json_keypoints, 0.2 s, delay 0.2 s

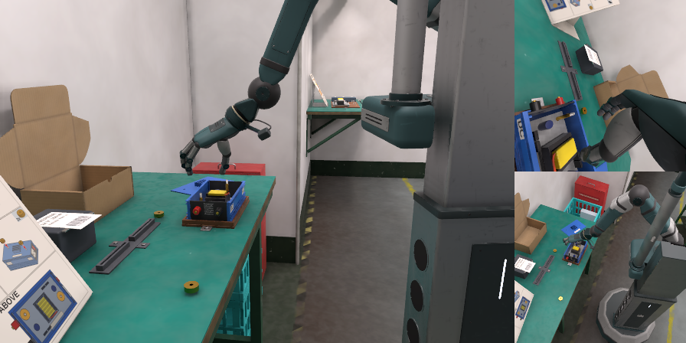R 153 572 121, 31 18 -93, -23 97 11, 66, tips 15 7 125, 21 87 125, 4 89 125. Base. Camera -835 489 376, 97 -4 -26, -5 -100 -1
{"arm": {"points": [115.0, 550.8, 233.4, 162.2, 530.1, 116.8, 142.8, 613.6, 126.0], "thumb": [15.2, 6.9, 124.5], "index": [21.1, 86.7, 125.4], "middle": [4.1, 89.4, 125.3]}, "base": [0.0, 0.0, 0.000]}

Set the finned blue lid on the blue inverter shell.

{"arm": {"points": [202.8, 579.7, 238.1, 227.8, 553.2, 117.9, 230.4, 627.1, 125.1], "thumb": [15.3, 10.6, 124.4], "index": [21.1, 80.5, 125.4], "middle": [4.1, 81.8, 125.2]}}
